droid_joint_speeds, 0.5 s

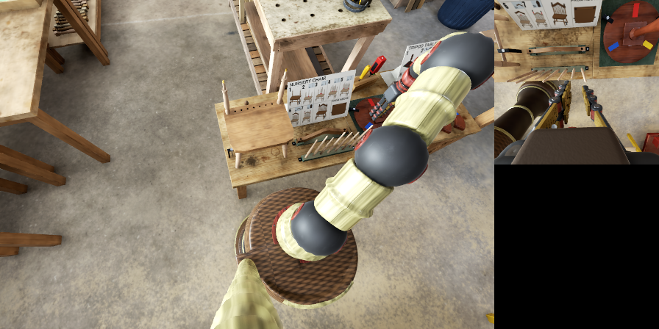R joints 53 42 25 66 0 48 -53, 458 -557 385, -1 2 -100, 0 -100 -2, 25. Torso joints 330. Base. Camera 32 170 1236, 35 -8 -93, -23 -97 0

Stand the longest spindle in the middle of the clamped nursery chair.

[0.04, 0.14, -0.04, -0.13, 0.00, 0.02, -0.04, 0.81, 0.000, 0.000, 0.000, 0.000]
